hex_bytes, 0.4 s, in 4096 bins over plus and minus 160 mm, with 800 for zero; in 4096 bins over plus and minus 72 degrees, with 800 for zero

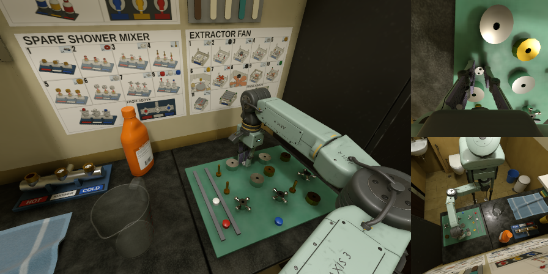R 153 460 514, 0 100 0, 50 0 -87, 18. Base. Head -13 34. Camera 488, 0 57 83, 100 0 0

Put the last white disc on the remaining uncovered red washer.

6897C25A1800800800E17800800800800800
